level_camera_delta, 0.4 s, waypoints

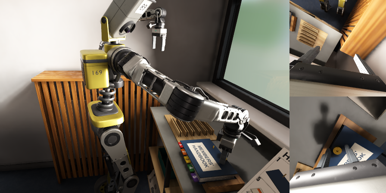R 358 501 541, 0 100 0, -62 0 -79, 45. L 93 123 1131, 0 100 0, -42 0 91, 110. Base. Camera 590, 1 39 92, 100 -4 0

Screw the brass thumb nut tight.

R500500500501452500455 B500500500
